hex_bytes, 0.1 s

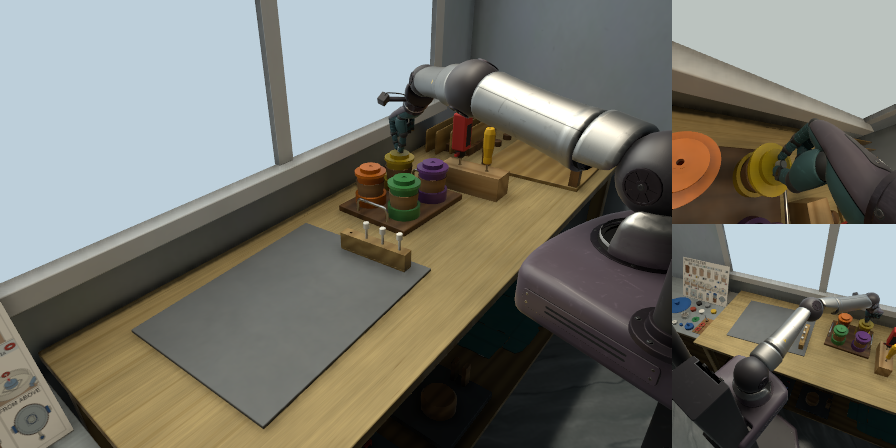R 152 502 1323, 0 100 0, -32 0 95, 2, tips 15 34 124, 16 57 126, 7 45 65, -10 42 58, -21 41 53. Base. Camera 645, -3 49 87, 100 5 0

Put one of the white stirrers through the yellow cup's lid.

800800800800800800FFF7F77D480C7F583A814800800800800800800800800800800800800
